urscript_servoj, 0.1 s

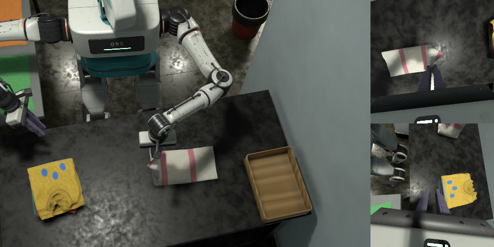R joints 127 94 -119 123 -73 75 -58, 372 -316 171, 21 41 -89, 98 -9 19, 21. L joints 89 26 -79 84 89 -99 58, 510 110 166, 0 -3 -100, 0 -100 3, 8. Torso joints 284. Base. Camera 1182 7 1882, -41 12 -90, 13 99 7
servoj([2.2151, 1.6440, -2.0716, 2.1510, -1.2666, 1.3150, -1.0151]) # right
rq_move(213) # right
servoj([1.5584, 0.4468, -1.3741, 1.4681, 1.5552, -1.7352, 1.0169]) # left
rq_move(238) # left
set_torso([0.284])
set_base([0.000, 0.000, 0.0000])

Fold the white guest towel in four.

servoj([2.2150, 1.6436, -2.0717, 2.1512, -1.2675, 1.3152, -1.0143]) # right
servoj([1.5273, 0.5723, -1.3191, 1.5199, 1.5901, -1.6999, 0.9464]) # left
rq_move(243) # left
